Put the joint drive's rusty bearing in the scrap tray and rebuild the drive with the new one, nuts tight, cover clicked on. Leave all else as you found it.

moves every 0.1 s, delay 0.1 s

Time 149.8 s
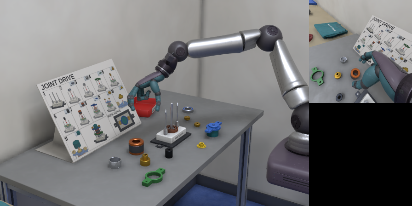C520 R493642628497590458400500508072t514503624i524590626m506590625r490541566l479539560e609589667

R544494550480504502500
R541498546482504502500
R536500541484504502500
R530504533487503501500
R524508526489502501500
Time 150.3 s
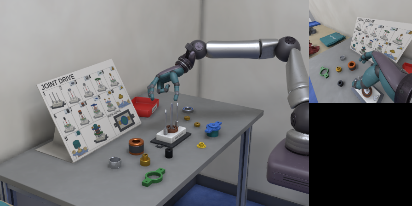C520 R510640647490576436401500515072t514503624i524590626m506590625r490541566l479539560e631603680

R517511518492501501500
R510511511
R505508505
hold
hold
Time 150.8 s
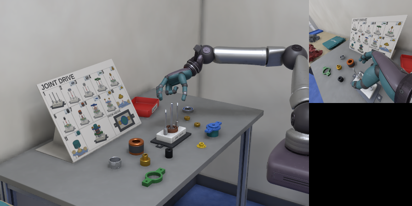C520 R516643655488568428401500517072t514503624i524590626m506590625r490541566l479539560e639612683

R501500499
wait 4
R500500498
hold
hold
hold
